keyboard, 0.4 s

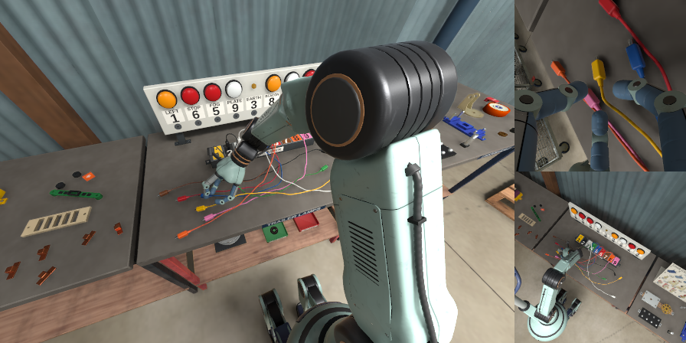R -146 509 329, -60 72 -35, 61 69 39, 30, tips 0 -23 146, 20 11 147, -20 11 146. Base. Head -18 50. Camera 567, 0 76 65, 100 0 0

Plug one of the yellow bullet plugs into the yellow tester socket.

> f4 k1 e3
